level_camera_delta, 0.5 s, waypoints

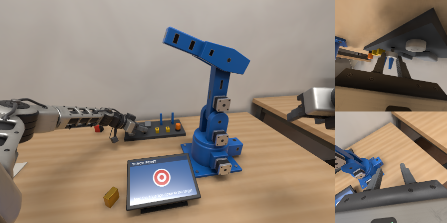R 340 169 325, 20 66 72, 97 -2 -25, 49. L -123 393 644, 64 57 52, -63 0 78, 30. Base. Head 35 25. Camera 442, 0 42 91, 100 0 0

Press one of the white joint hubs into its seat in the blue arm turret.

L502492496500502500490 B500500500
